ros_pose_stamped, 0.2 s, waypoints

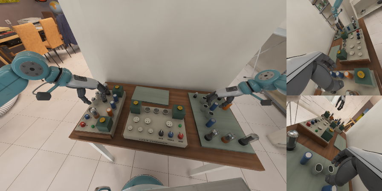R 446 -458 108, 0 0 -100, 48 88 0, 40, tips 15 20 124, 21 74 125, 4 75 125. L 460 175 215, 1 1 -100, -43 90 0, 45, tips 15 -17 124, 21 -77 125, 4 -77 125. Base. Head -6 47. Camera 145 -9 550, 68 -7 -73, -11 -99 0
right_pose: {position: {x: 0.4459, y: -0.4582, z: 0.1081}, orientation: {x: 0.247, y: 0.969, z: -0.001, w: 0.002}}
right_gripper: {position: 0.0400}
right_thumb: {thumb_x: 0.0149, thumb_y: 0.0195, thumb_z: 0.1243}
right_index: {index_x: 0.0211, index_y: 0.0743, index_z: 0.1250}
right_middle: {middle_x: 0.0043, middle_y: 0.0747, middle_z: 0.1254}
left_pose: {position: {x: 0.4600, y: 0.1747, z: 0.2146}, orientation: {x: -0.221, y: 0.975, z: 0.002, w: 0.003}}
left_gripper: {position: 0.0445}
left_thumb: {thumb_x: 0.0154, thumb_y: -0.0171, thumb_z: 0.1242}
left_index: {index_x: 0.0211, index_y: -0.0766, index_z: 0.1254}
left_middle: {middle_x: 0.0039, middle_y: -0.0766, middle_z: 0.1251}
base: {forward: 0.0000, left: 0.0000, turn_left: 0.000}
head: {pan: -0.108, tilt: 0.812}

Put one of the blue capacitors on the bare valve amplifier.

right_pose: {position: {x: 0.4645, y: -0.4904, z: 0.1031}, orientation: {x: 0.318, y: 0.948, z: -0.001, w: 0.002}}
right_gripper: {position: 0.0403}
right_thumb: {thumb_x: 0.0150, thumb_y: 0.0199, thumb_z: 0.1245}
right_index: {index_x: 0.0210, index_y: 0.0737, index_z: 0.1259}
right_middle: {middle_x: 0.0043, middle_y: 0.0750, middle_z: 0.1254}
left_pose: {position: {x: 0.4599, y: 0.1748, z: 0.2148}, orientation: {x: -0.221, y: 0.975, z: 0.002, w: 0.003}}
left_gripper: {position: 0.0447}
left_thumb: {thumb_x: 0.0155, thumb_y: -0.0169, thumb_z: 0.1242}
